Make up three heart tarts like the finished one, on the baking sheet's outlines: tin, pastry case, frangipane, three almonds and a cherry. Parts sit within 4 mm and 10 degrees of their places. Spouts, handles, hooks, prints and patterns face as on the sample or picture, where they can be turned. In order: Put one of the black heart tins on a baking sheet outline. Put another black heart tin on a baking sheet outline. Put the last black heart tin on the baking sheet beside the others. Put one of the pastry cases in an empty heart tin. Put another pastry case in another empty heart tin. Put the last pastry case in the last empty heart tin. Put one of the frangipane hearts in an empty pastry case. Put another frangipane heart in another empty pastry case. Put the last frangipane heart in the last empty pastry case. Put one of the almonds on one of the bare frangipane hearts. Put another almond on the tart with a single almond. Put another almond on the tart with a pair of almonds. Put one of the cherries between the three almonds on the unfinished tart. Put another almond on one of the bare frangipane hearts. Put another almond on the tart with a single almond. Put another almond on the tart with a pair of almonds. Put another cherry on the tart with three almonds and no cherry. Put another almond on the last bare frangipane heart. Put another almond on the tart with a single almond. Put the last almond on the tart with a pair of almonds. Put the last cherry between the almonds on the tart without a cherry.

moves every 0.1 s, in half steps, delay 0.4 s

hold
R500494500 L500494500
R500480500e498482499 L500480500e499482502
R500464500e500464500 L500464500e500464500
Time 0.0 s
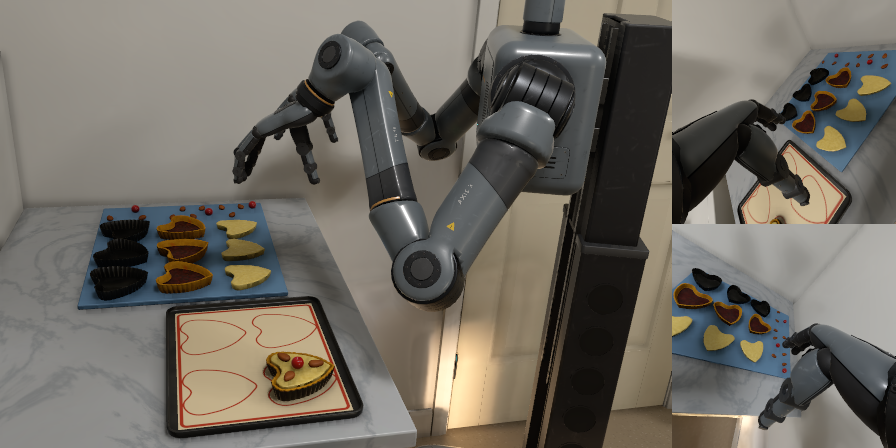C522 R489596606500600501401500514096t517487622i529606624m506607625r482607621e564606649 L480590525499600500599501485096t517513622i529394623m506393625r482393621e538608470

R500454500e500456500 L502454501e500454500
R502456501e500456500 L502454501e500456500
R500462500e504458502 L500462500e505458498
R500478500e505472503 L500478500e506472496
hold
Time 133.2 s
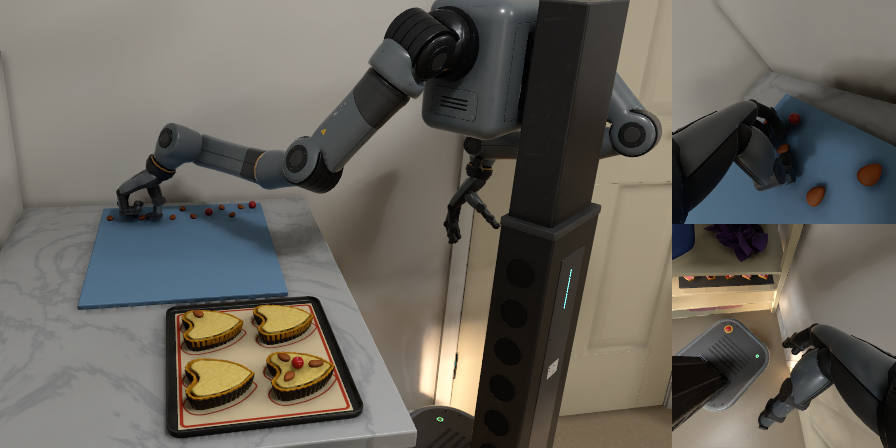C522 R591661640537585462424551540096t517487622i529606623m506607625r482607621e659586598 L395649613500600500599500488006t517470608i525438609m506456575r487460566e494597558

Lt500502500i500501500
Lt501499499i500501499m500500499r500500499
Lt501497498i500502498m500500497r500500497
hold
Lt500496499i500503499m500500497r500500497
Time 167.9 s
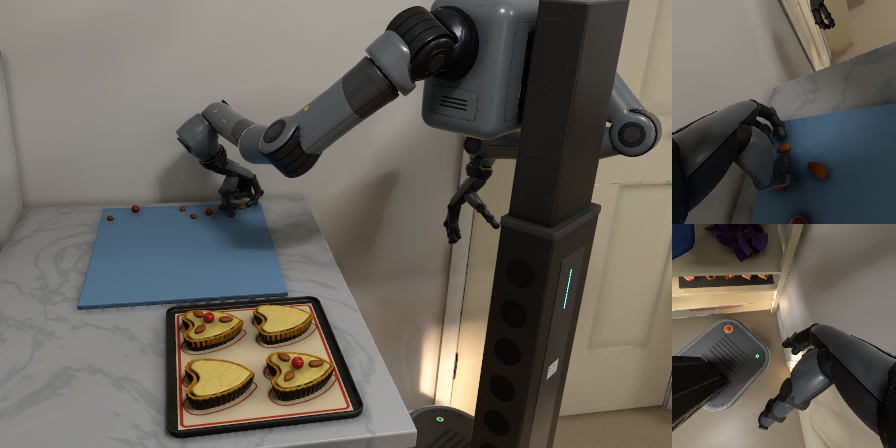C522 R591661640537585462424551540096t517487622i529606623m506607625r482607621e659585598 L449649636500600499429500430009t518472607i526436609m506457574r487459566e483587554

Lt500499500i500505500
Lt500502500i500501500
Lt500499499i500501499r500500499
Lt501497498i500502498m500500497r500500497
hold
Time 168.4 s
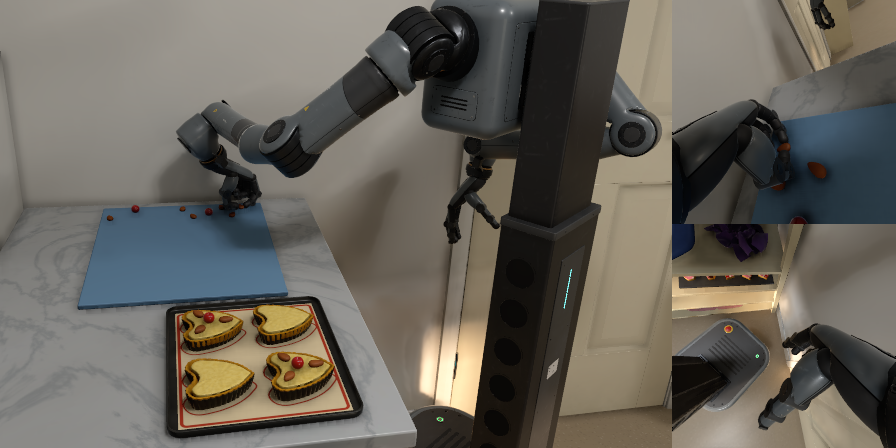C522 R591661640537585462424551540096t517487622i529606623m506607625r482607621e659585598 L449649636500600499429500430002t518468608i525443609m506457574r487459566e483587554

Lt500496499i499504499m500500497r500500497
Lm500500497r500500497
Lm500500497
Lt501496499i500504498m500500497r500500497
Lm500500497
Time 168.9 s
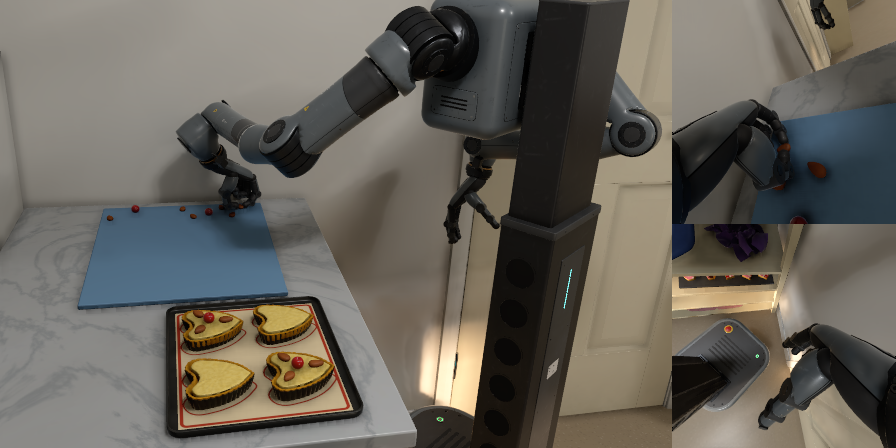C522 R591661640537585462424551540096t517487622i529606623m506607625r482607621e659585598 L449649636500600499429500430001t518468607i525444608m506457572r487459564e483587554

L500496500m500500497r500499498
L500486500
L502468496500498500500
L503446488501494498500
L506440468501484498500
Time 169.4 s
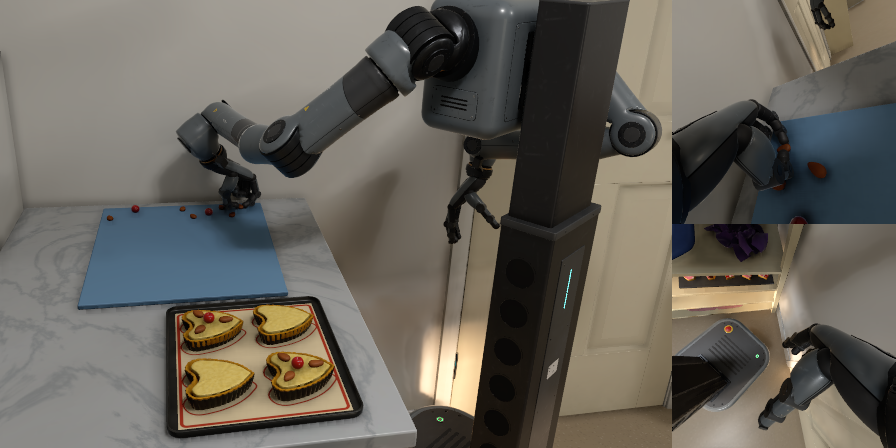C522 R591661640537585462424551540096t517487622i529606623m506607625r482607621e659585598 L449649636500600499428500430000t517467607i525445609m506456567r487459559e483587554

L512450440500472500500
L518466418500466500500
L520480408500462500500
L519492405500460500500
L519500405500460500500
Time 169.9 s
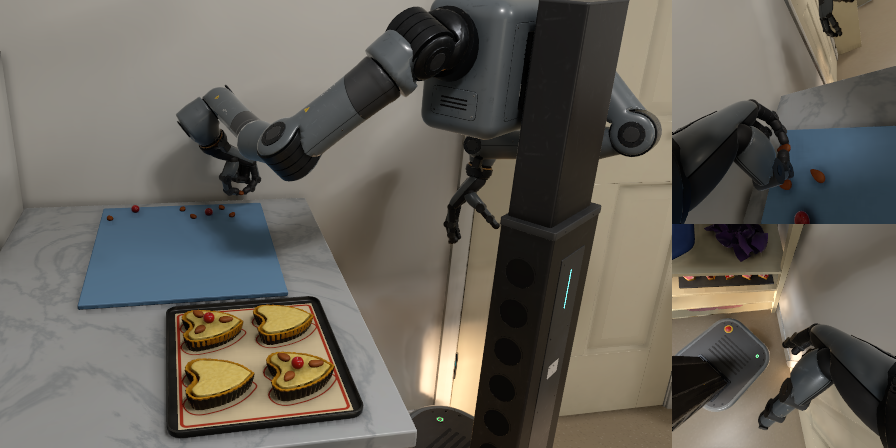C522 R591662640537585461424551540096t517487622i529606623m506607625r482607621e659585598 L450638632500600500435500424000t517467607i525445609m506457566r487458559e483586547

L521502406499460497500
L519500405499460497500
L519500405498462499500
L520500404500462500500
L522502404500460500500
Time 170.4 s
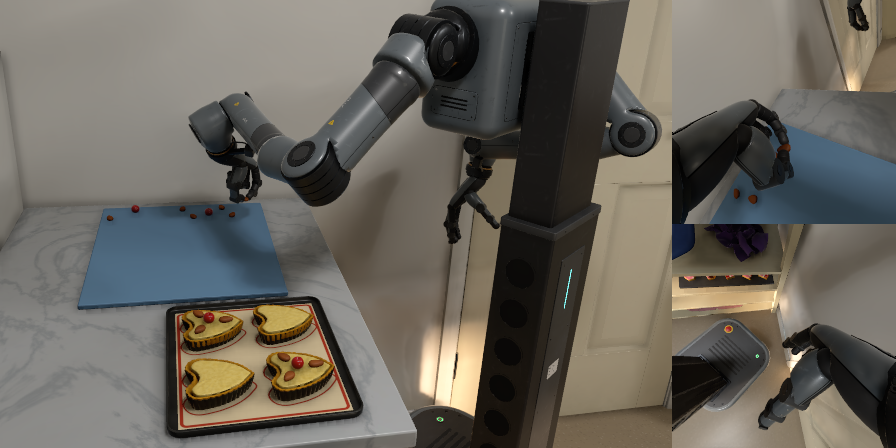C522 R591661640537585461424551540096t517487622i529606623m506607625r482607621e659586598 L456634604500600500470500405000t517467607i525445609m506457566r487458559e500586512

L521502406498460499500
L521500406498462499500
L519500405498462499500e603484468
L519502405498460499500
L521502406497460501500
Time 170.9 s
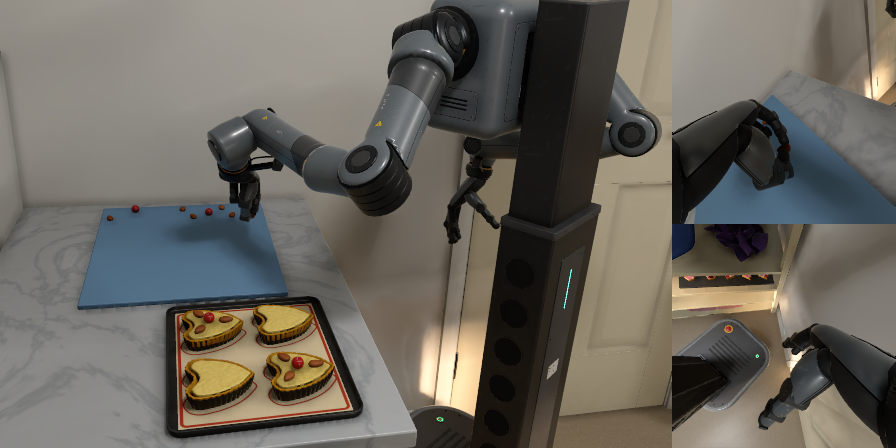C522 R591661640537585461424551540096t517487622i529606623m506607625r482607621e659586598 L461634581500600501503501400000t517467607i525445609m506457566r487458559e519581496

L521502406497462501500
L520500408500462500500
L519500405500462500500e599508528
L519500405498460499500e603538559
L521500406498460499500e593550576
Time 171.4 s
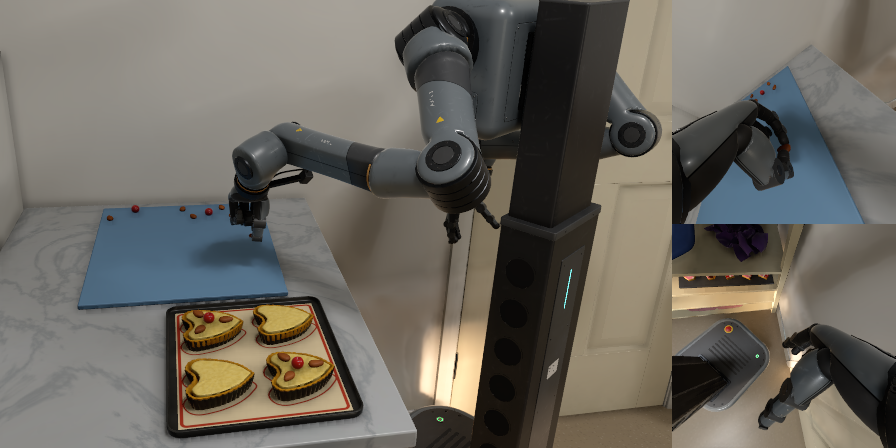C522 R591661640537585461424551540096t517487622i529606623m506607625r482607621e659586598 L467634553500600500541500409000t517467607i525445609m506457566r487458559e551574487

L520500408498462499500e575534567
L520502408498462499500e556510546
L520502408500460500500e546498534
L519504405500460500500e539504535
L521506406498462499500e530504531
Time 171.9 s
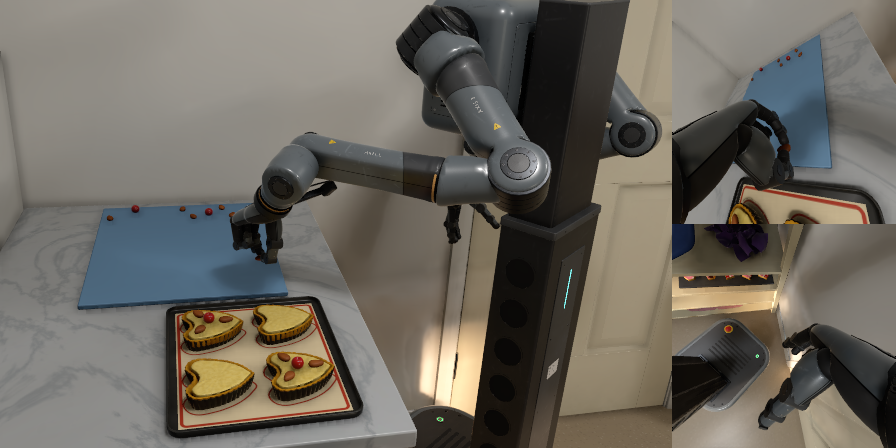C522 R591661640537585462424551540096t517487622i529606623m506607625r482607621e659586598 L472634528500600500572500430000t517467607i525445609m506457566r487458559e576581501

L520508414498462499500
L515512423500460500500
L512516440500466500500
L507518466498476499500
L502514486498484499500
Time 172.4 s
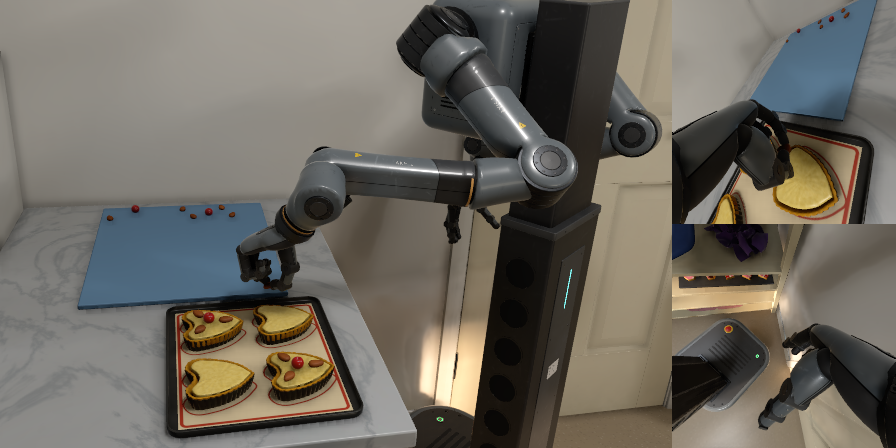C522 R591661640537585462424551540096t517487622i529606623m506607625r482607621e659586598 L478635503500600500592500460000t517467607i525445609m506457566r487458559e586581509

L501508498
hold
hold
hold
hold
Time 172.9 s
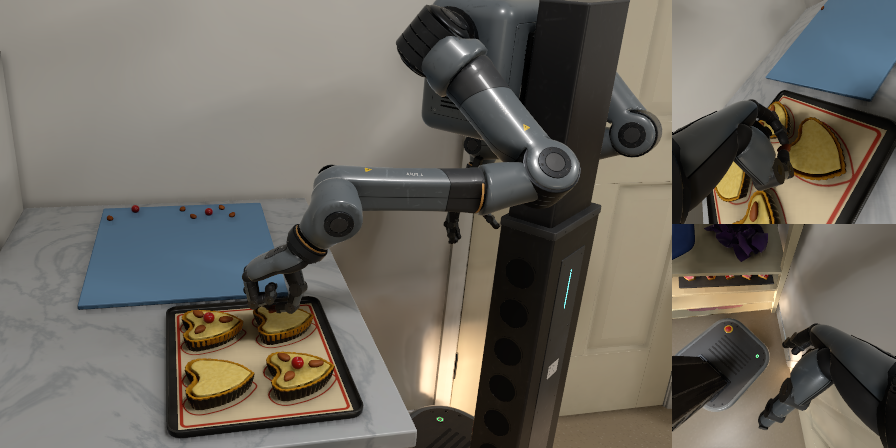C522 R591661640537585462424551540096t517487622i529606623m506607625r482607621e659586598 L480639494500600501598500480000t517467607i525445609m506457566r487458559e587583513

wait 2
L500506500
L500514500t501497500i499505497m500499499r500499499
L500522500
L500524500
L500520500
L500512500
L500506500
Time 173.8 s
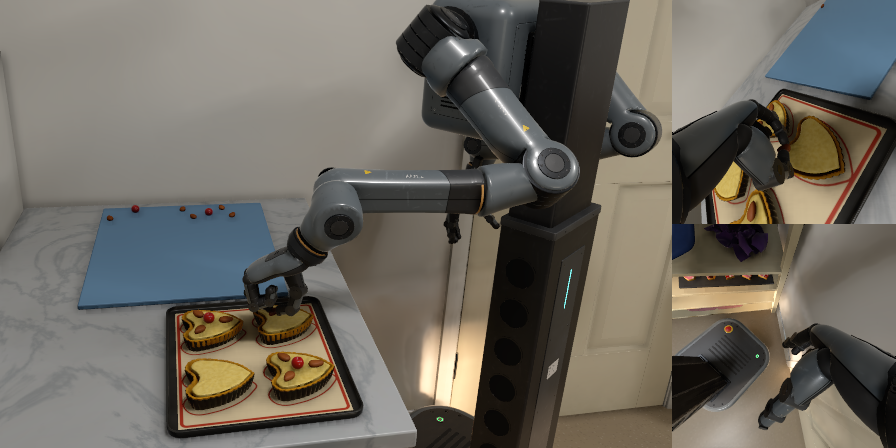C522 R591661640537585462424551540096t517487622i529606623m506607625r482607621e659586598 L480641494500600500598500480001t517468608i525445609m506456565r487458558e587584514

hold
hold
hold
Lt501498499i500502498
Lt500500499i500501500
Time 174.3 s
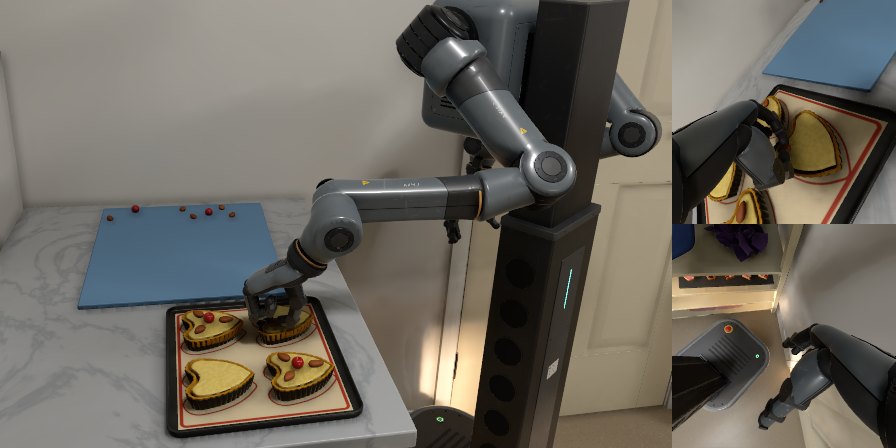C522 R591661640537585462424551540096t517487622i529606623m506607625r482607621e659586598 L480645494500600500598500480001t517468608i525445609m506456565r487457558e586585514

Lt500501500i500499500
Lt500502500i500498500
Lt500502500i500497500
Lt500503500i500497500
Lt500506501i501491500m500501504r500501503
Lt500503500i501493500m500500506r500501505
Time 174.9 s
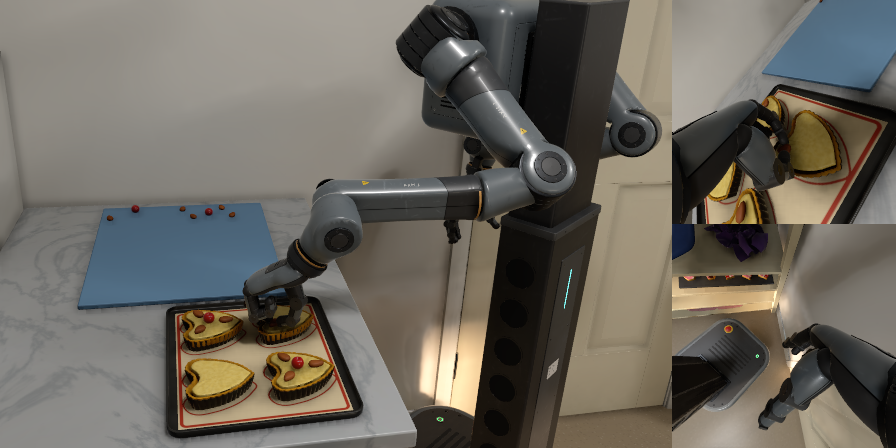C522 R591661640537585462424551540096t517487622i529606623m506607625r482607621e659586598 L480645494500600500598500480002t517469608i525444609m506456565r487457558e587585514

Lm500501507r500501505
Lm500500506r500501505
L500494500t500499500r500501504
L500484500
L491470505
